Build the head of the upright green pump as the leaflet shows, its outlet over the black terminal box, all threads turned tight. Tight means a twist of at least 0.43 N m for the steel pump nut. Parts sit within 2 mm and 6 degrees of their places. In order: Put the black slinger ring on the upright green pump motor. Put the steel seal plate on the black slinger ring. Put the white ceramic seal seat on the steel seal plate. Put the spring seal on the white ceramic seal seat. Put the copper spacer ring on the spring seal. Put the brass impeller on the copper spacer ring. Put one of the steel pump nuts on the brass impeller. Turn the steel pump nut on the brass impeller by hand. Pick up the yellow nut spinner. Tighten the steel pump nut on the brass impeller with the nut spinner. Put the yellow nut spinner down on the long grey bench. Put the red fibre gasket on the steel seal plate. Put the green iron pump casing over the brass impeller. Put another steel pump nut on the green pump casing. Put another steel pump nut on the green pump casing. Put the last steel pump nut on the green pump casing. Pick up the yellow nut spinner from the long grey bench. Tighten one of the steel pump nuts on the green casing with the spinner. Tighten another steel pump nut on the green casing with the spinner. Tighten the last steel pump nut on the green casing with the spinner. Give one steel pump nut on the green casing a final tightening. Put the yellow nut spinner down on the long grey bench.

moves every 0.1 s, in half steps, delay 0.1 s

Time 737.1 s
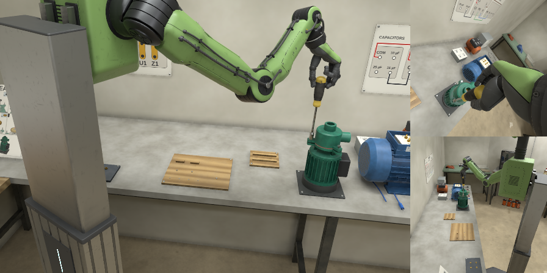C527 R593598530497598479591511539034t515522624i524571625m507571625r490541563e531584482

R487504506457402466500
R485504505460406459500r500500501
R487504501468426460500
R489502500479448466500
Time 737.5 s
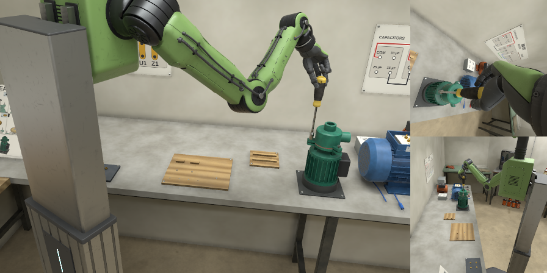C527 R592598530536586464557510581034t515522624i524571625m507571626r490540566e527591479

R494502500488472480500
hold
hold
Rt500505500i500495500m500495500
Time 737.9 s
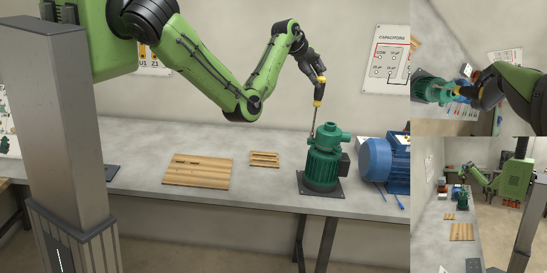C527 R592598530552578466543510590034t515522624i524571625m507571626r490540566e523596475

R500500500501504503500m500494500
R502500501504508506500t500505500i500494500m500494500
R504498501506514511500t500500499i500494500m500499500
R506498502510526519500t500504499i500498499m500497499
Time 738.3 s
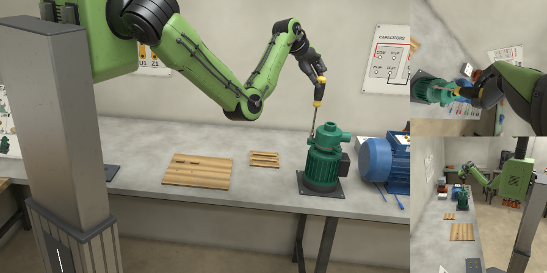C527 R592598530549580465547510588026t515525625i524566626m507566626r490540566e524595475

R506498500515542527500t501513497i499496498m499494497r500500498
R510498497526560533500t502520495i499493498m499492497r500500497
R512496496532576534500i499493498r500500497
R511498494538586530500m500492497r500500497
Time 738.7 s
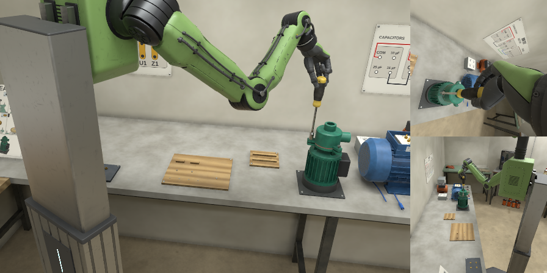C527 R592598530519592466572511569024t515527624i524565625m506566625r490540563e527589481

R509498493540590524500i499492498m500491497r500500497
R505500491541590516500t501518495r500500497
R502500490541590509500t501521494r500500497
R499502491544588502500r500501497
